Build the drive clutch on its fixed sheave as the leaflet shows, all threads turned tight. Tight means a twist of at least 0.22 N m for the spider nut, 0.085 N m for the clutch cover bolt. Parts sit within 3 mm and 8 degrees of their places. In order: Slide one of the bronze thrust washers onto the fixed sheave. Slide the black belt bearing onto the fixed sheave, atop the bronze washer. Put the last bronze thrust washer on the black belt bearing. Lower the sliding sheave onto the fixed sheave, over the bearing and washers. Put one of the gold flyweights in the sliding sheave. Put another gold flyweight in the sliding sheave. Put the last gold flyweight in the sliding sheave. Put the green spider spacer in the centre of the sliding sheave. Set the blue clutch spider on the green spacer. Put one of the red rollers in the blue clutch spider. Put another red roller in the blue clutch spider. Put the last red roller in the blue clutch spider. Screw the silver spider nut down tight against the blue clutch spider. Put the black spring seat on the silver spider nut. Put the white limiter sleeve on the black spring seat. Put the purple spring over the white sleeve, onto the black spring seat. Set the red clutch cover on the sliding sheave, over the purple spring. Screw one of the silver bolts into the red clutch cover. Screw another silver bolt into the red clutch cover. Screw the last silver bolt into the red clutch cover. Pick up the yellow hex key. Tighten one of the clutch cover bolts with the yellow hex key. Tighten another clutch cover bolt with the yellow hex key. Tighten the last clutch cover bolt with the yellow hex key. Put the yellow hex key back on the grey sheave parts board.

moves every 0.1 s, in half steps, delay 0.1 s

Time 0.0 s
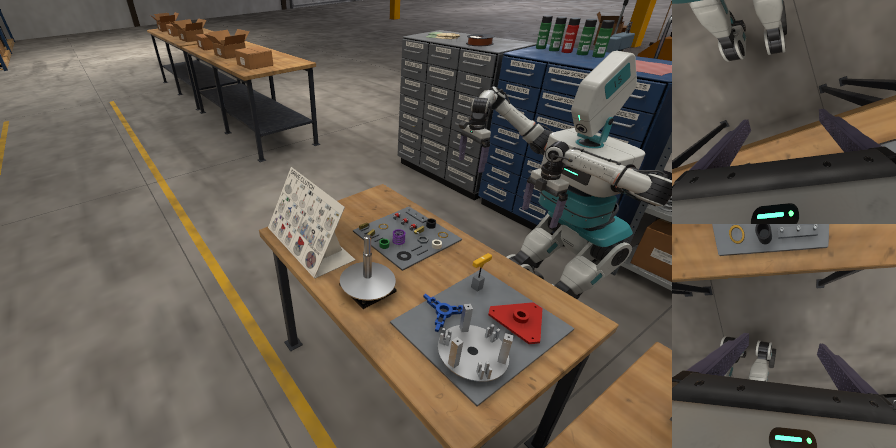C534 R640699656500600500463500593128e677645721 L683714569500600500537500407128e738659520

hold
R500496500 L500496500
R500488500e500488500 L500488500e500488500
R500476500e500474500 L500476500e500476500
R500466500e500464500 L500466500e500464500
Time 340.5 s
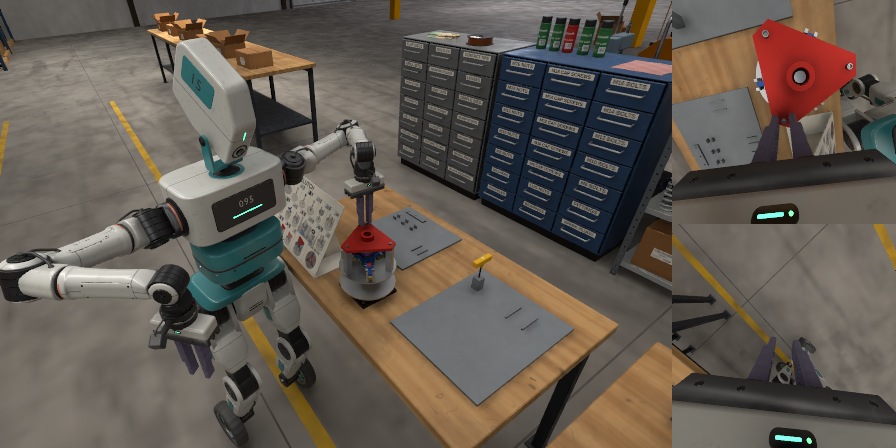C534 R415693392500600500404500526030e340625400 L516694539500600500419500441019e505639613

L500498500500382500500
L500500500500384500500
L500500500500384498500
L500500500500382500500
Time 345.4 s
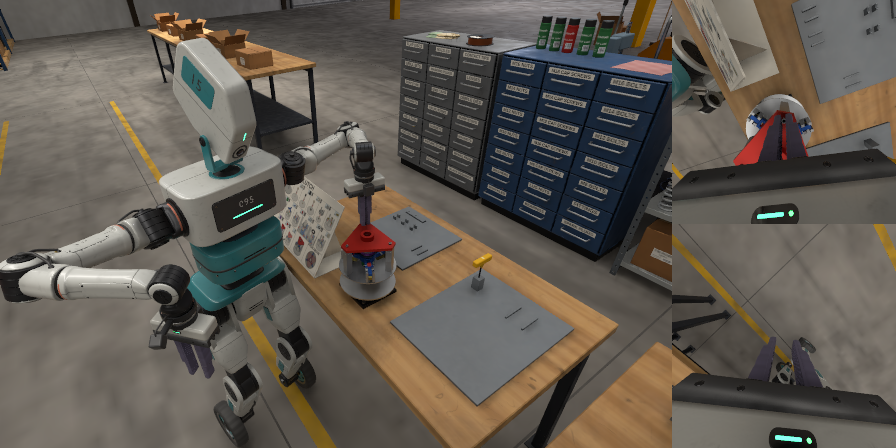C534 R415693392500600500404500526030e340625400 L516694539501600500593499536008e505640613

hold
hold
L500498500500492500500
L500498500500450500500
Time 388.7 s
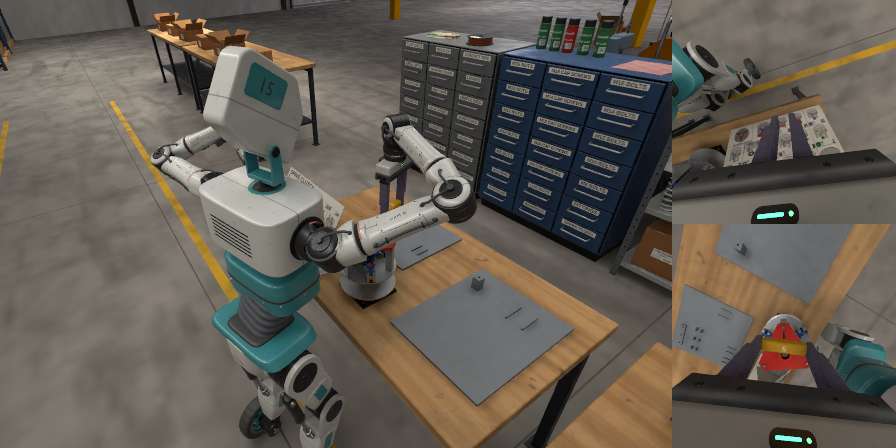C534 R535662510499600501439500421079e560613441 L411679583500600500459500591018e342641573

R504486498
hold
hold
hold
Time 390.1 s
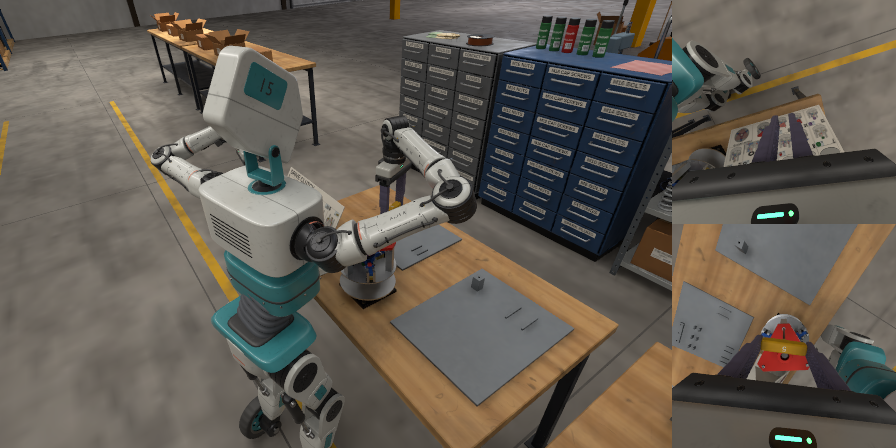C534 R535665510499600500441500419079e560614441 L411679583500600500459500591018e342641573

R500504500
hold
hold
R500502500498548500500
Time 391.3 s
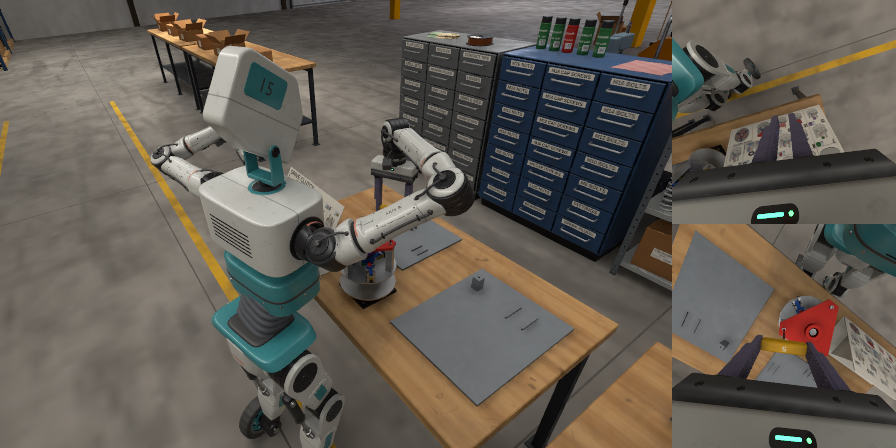C534 R535666510499600500426499567079e556605438 L411679583500600500459500591018e342641573

R500500500498612500500e485476494
R500500500498612500500
R500502500498612500500
R500500500500600500500
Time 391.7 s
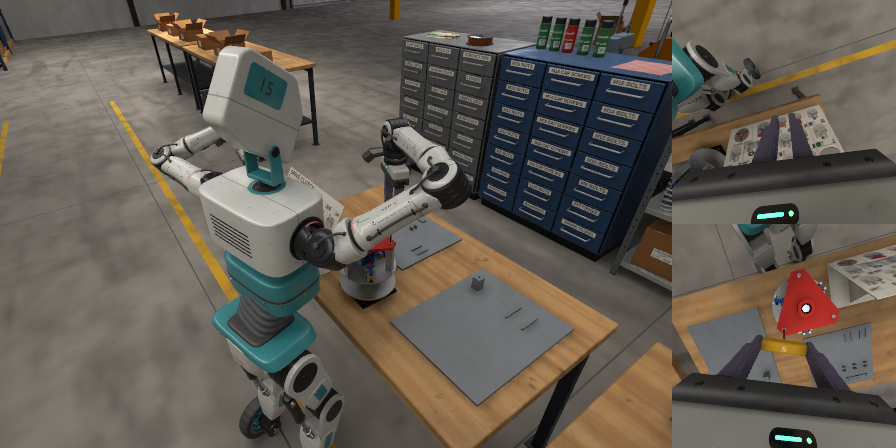C534 R535666510499600500492500600079e554602437 L411679583500600500459500591018e342641573

R500500500500588500500e483478494
R500500500500576500500
R500500500500566500500
R502500502500554500500
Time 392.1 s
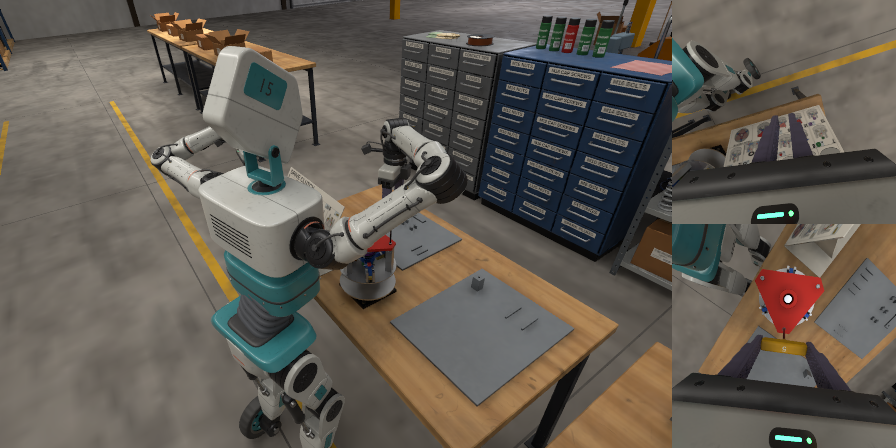C534 R535666510499600500553501585079e551597436 L411679583500600500459500591018e342642573

R502500504500542500500
R502500504500524500500
R502500504502510500500
hold
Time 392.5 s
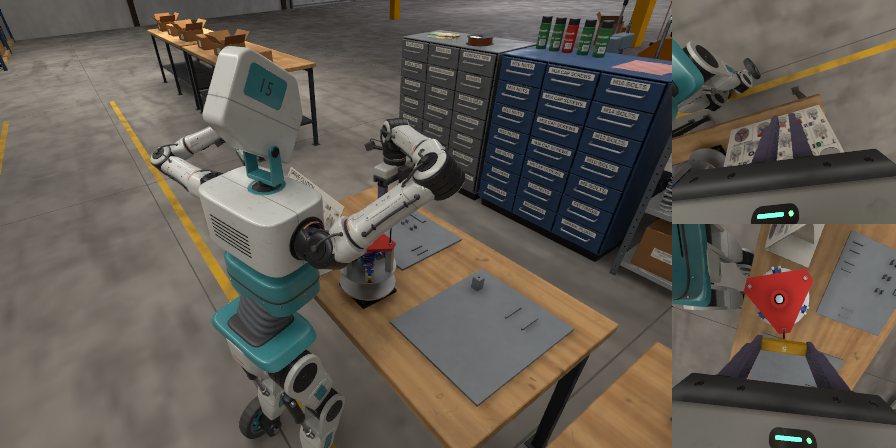C534 R535666510499600499571502570079e549595437 L411679583500600500459500591018e342641573

hold
R502500504502484500500
R502500504504468500500
R502498502502474500500
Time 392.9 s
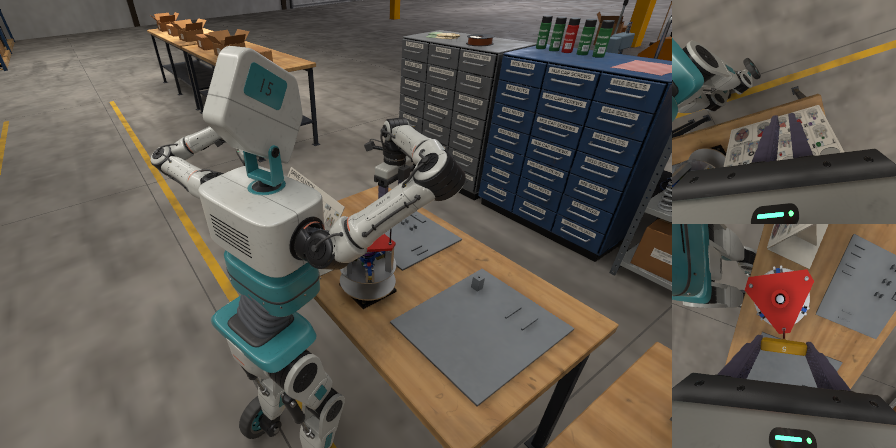C534 R535666510499600499566502575079e549596437 L411679583500600500459500591018e342641573

R502494502
R500488502502498498500
R500486502
R500492500
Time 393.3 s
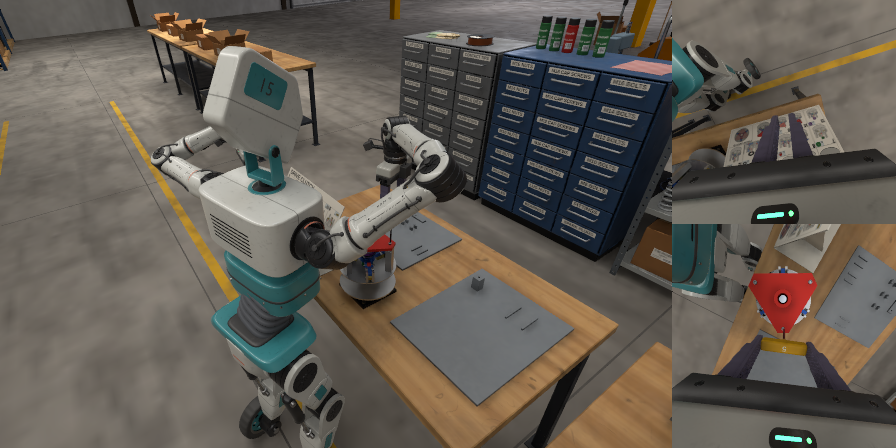C534 R535664510499600500560500580079e550597436 L411679583500600500459500591018e342641573

hold
hold
R506486499500492500500
R518476500500480500500
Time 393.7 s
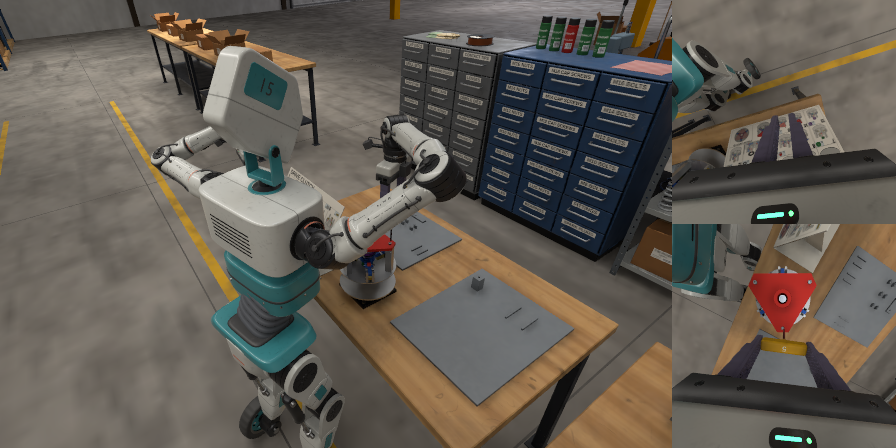C534 R536663510499600500559500581079e550596436 L411679583500600500459500591018e342641573

R548492500500452500500e512516499
R579518501500422500500e526534499
R597538503500406500500e534548500
R603550502500398498500e532552502
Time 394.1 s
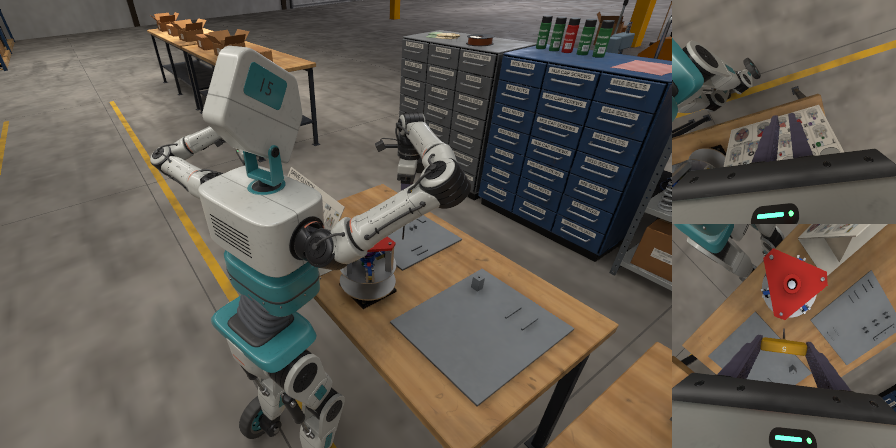C534 R548663511498600500518501598079e553600436 L411679583500600500459500591018e342641573

R601554502502396498500e530556502
R601554504502398498500e529556505
R601554504502400498500e525554509
R601556502504398498500
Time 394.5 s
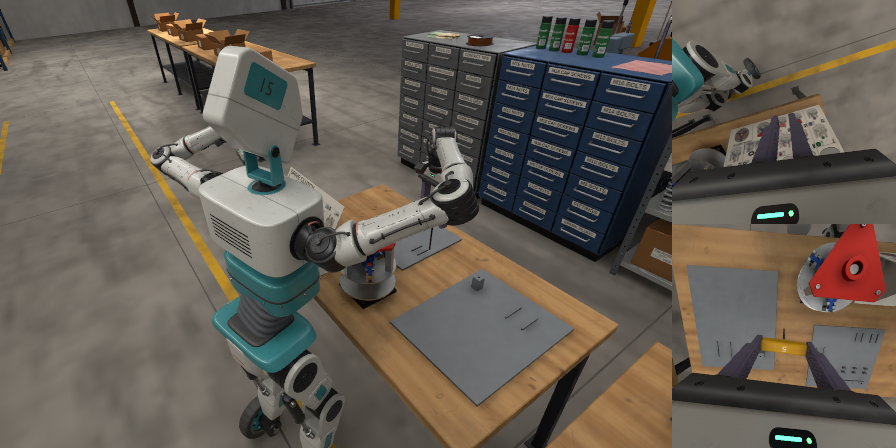C534 R571675511499600499444500583079e560612437 L411679583500600500459500591018e342641573

R599554502504400498500
R597552503502402498500
R593552505502404498500
R591552505502406498500
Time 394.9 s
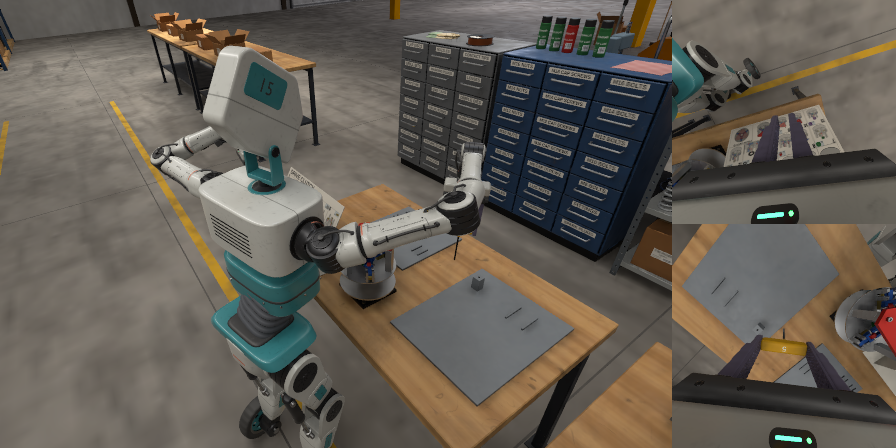C534 R592687511498600500402499521079e564622441 L411679583500600500459500591018e342641573

R589550505502408498500
R581548504502418498500
R567544504502432498500
R545534505502456498500
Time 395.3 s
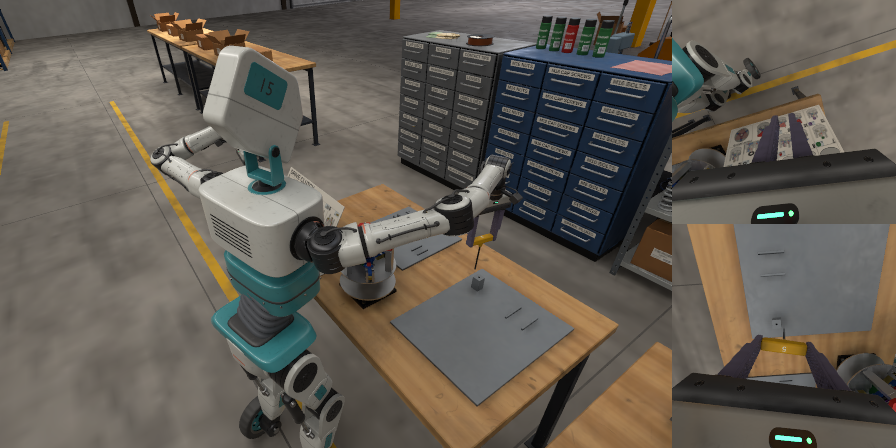C534 R610699512498600500409498458079e565631452 L411679583500600500459500591018e342641573

R521522504502478498500
R506510503
hold
hold
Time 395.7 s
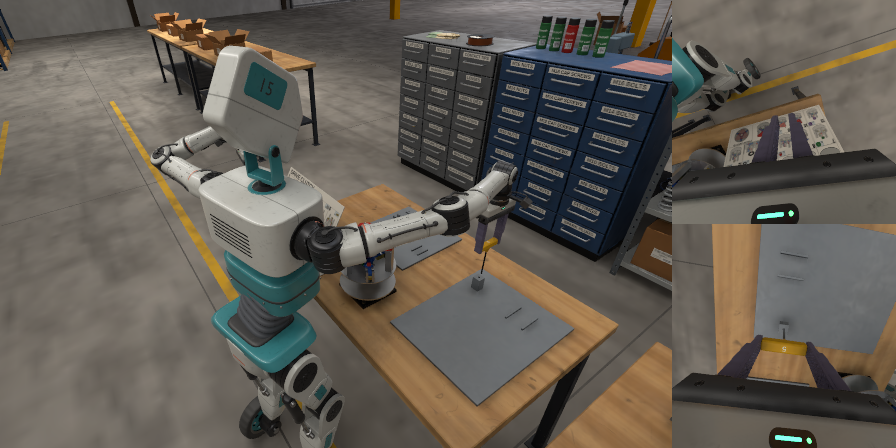C534 R615703512499600500417499444079e564635457 L411679583500600500459500591018e342641573

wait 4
R500498502
hold
hold
hold
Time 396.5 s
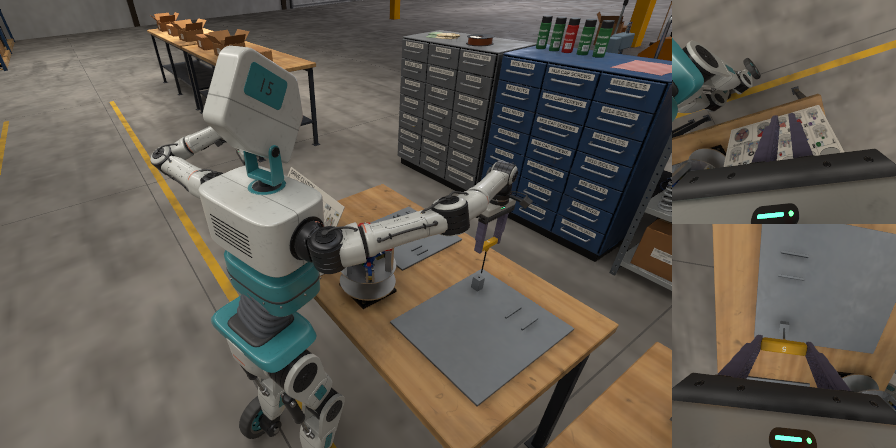C534 R615703512499600500417499445079e564635457 L411679583500600500459500591018e342641573

R500502500
R498506502
R496510502
R496510502
R498510502500502500500
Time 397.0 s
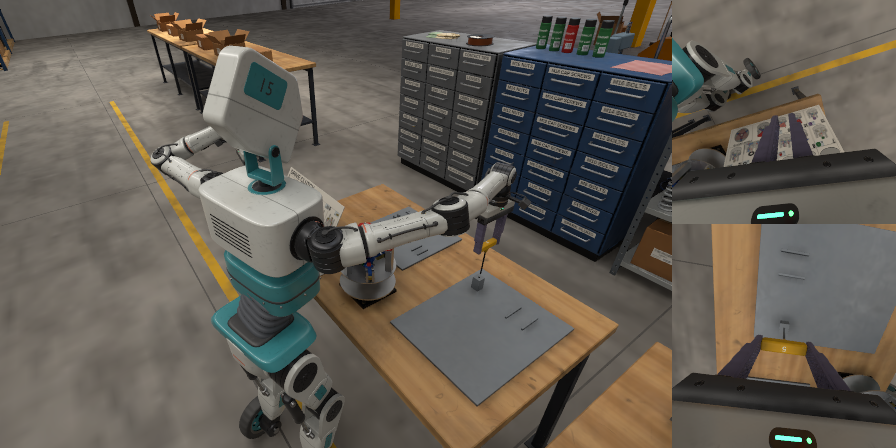C534 R614704513499600500417499445079e564635457 L411679583500600500459500591018e342641573

R496510502
R496510502
R498512502
R500512502
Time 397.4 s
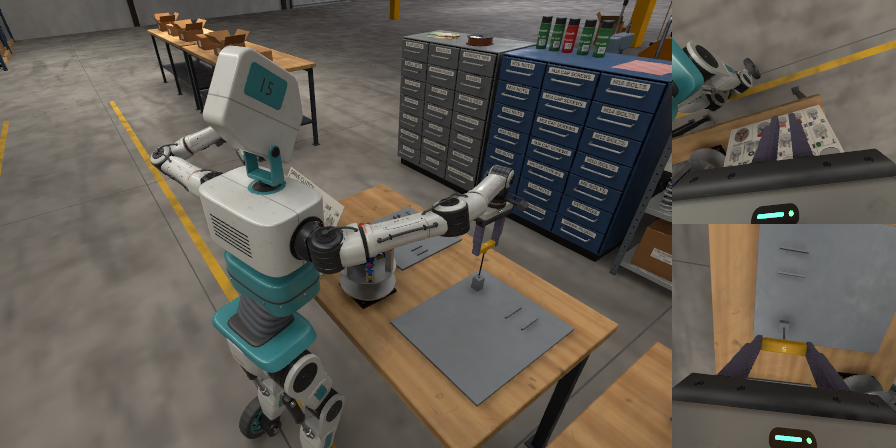C534 R614707513499600500416499445079e565636457 L411679583500600500459500591018e342641573

R500510502
R500508500
R500508500
R500510500
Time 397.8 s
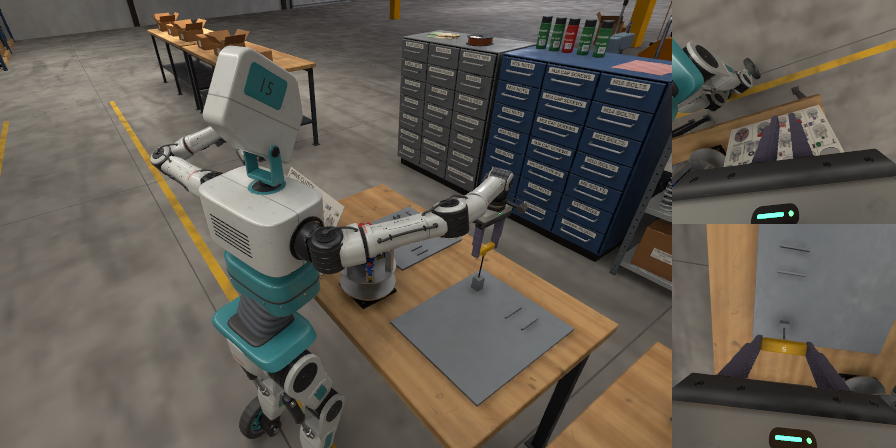C534 R614709513499600500416500445079e565637457 L411679583500600500459500591018e342641573

hold
hold
hold
R500514500
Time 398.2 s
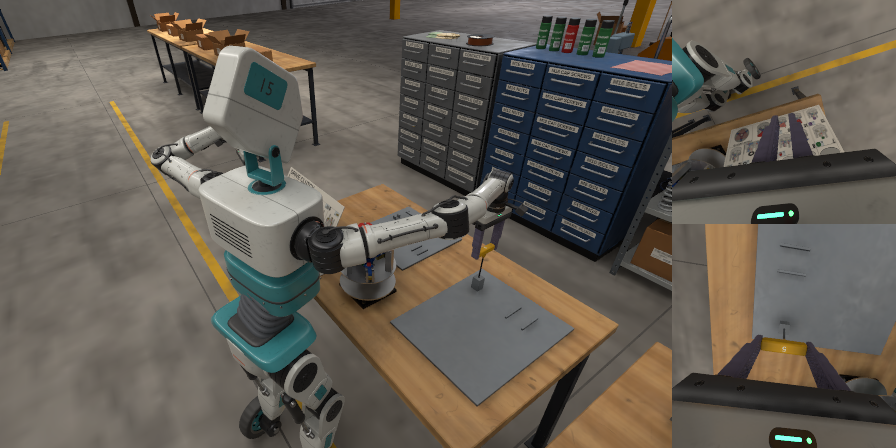C534 R614710513499600500416499445079e565638457 L411679583500600500459500591018e342641573

R500528500502502500500
R500542500
R500544500
R500534500
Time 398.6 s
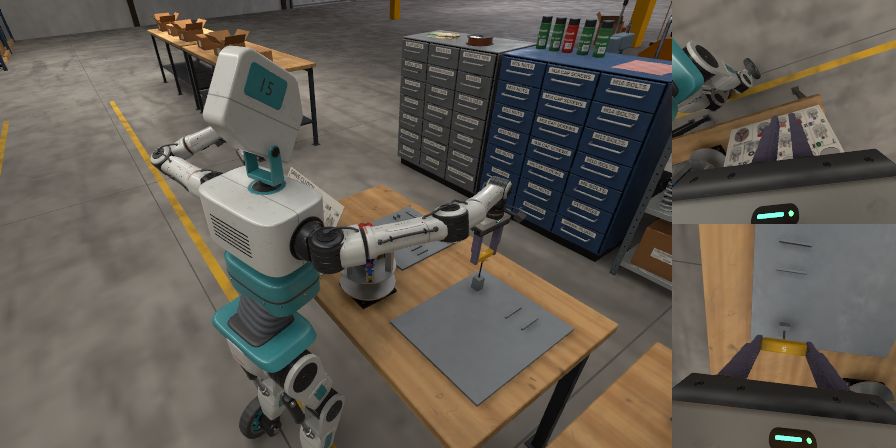C534 R614717513499600501416500446079e565640457 L411679583500600500459500591018e342641573

R500518502500500500510
R498508502500500500509
hold
R500500500
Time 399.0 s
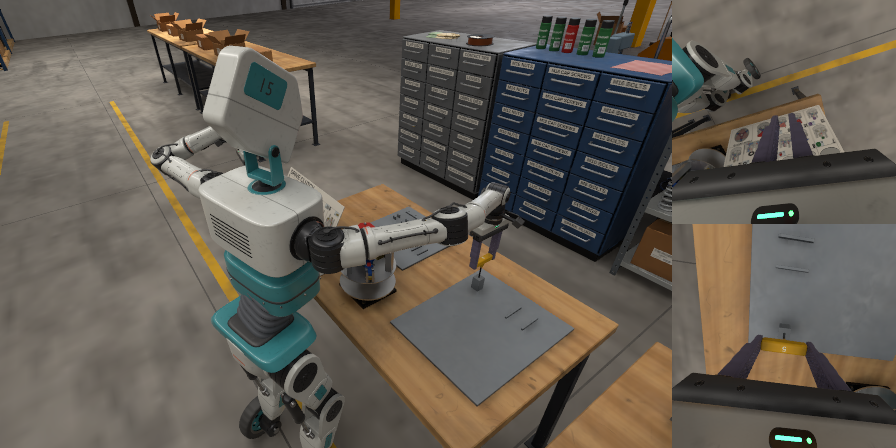C534 R614721514499600501416500446087e565643457 L411679583500600500459500591018e342641573

hold
hold
hold
hold
